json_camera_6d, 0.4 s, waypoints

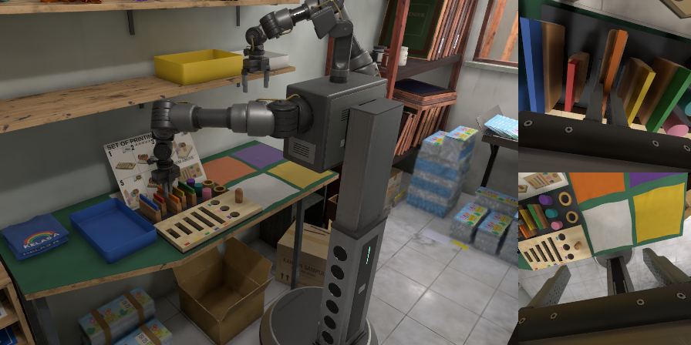R -14 -363 1601, -2 89 46, 72 -30 62, 110. L -386 91 1596, -2 89 45, 71 -31 64, 7. Base. Camera 895, 2 -89 -46
{"right": {"position": [-0.014, -0.363, 1.601], "rotation": [-0.690, -0.342, 0.638, 0.724, -0.302, 0.621], "gripper": 0.110}, "left": {"position": [-0.386, 0.091, 1.596], "rotation": [-0.707, -0.331, 0.625, 0.707, -0.308, 0.636], "gripper": 0.007}, "base": [0.000, 0.000, 0.000]}

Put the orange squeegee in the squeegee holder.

{"right": {"position": [-0.014, -0.363, 1.601], "rotation": [-0.690, -0.342, 0.638, 0.724, -0.301, 0.621], "gripper": 0.110}, "left": {"position": [-0.382, 0.062, 1.578], "rotation": [-0.707, -0.332, 0.625, 0.707, -0.308, 0.636], "gripper": 0.000}, "base": [0.000, 0.000, 0.000]}
